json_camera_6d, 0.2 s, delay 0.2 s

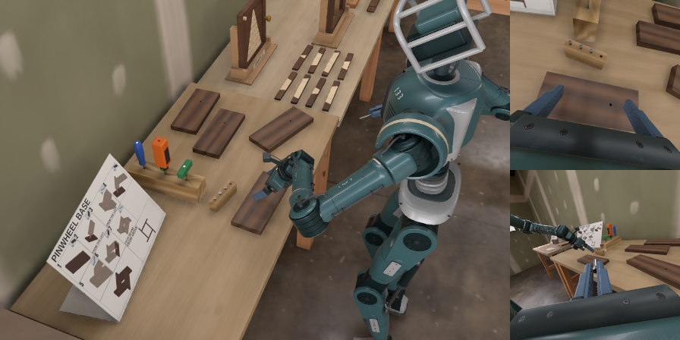R 423 -204 1946, -92 29 -27, -40 -65 65, 8. L 30 50 1837, -55 36 75, 44 -65 63, 110. Base. Camera 2240, -2 -71 -71
{"right": {"position": [0.423, -0.204, 1.946], "rotation": [-0.016, -0.706, -0.708, -0.398, -0.645, 0.652], "gripper": 0.008}, "left": {"position": [0.030, 0.050, 1.837], "rotation": [-0.711, -0.673, -0.202, 0.435, -0.648, 0.625], "gripper": 0.110}, "base": [0.000, 0.000, 0.000]}

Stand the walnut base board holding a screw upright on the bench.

{"right": {"position": [0.423, -0.204, 1.946], "rotation": [-0.016, -0.706, -0.708, -0.398, -0.645, 0.652], "gripper": 0.000}, "left": {"position": [0.030, 0.050, 1.837], "rotation": [-0.711, -0.673, -0.202, 0.436, -0.648, 0.625], "gripper": 0.110}, "base": [-0.002, -0.006, 0.000]}
